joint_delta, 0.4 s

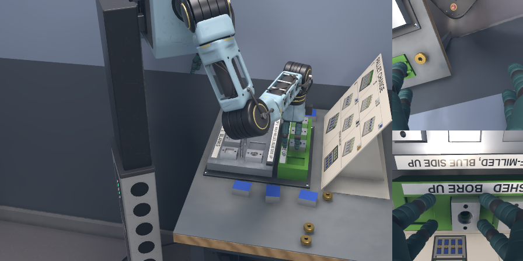R joints 10 28 -41 105 27 -92 -17, 370 -152 50, 1 0 -100, 50 86 0, 49, tips 19 -33 131, 19 33 131, -19 33 131, -19 -33 131. L joints -36 19 0 138 16 -100 -34, 241 260 104, 0 0 -100, -67 74 0, 112, tips 19 66 131, 19 -66 131, -19 -66 131, -19 66 131. Torso joints 939. Base. Camera -257 -1297 922, 23 81 -55, 96 -29 -3

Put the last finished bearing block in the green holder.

R348581471669436517590501t500500500i500501500m500501500r500500500 L501500500499500499500500t500500500r500500500 B500500500
